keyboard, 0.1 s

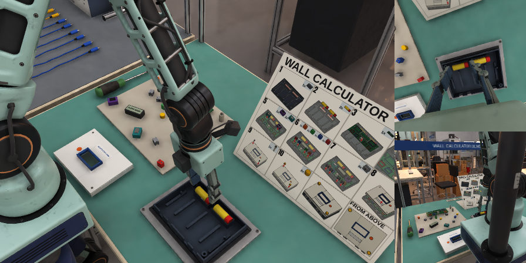R 14 716 500, 10 99 9, 64 0 -77, 55. Base. Camera 790, 0 73 68, 100 0 0

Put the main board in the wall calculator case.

> r3
